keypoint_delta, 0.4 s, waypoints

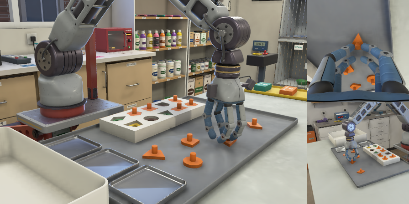R 178 285 720, 0 100 0, 48 0 -87, 14, tips 18 -15 146, 18 15 146, -18 14 147, -18 -14 147. Base. Camera 318, 0 27 96, 100 -1 0

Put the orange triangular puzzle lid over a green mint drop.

R500495500507501488493501512t500505498i500492498m500492498r500508498 B500500500
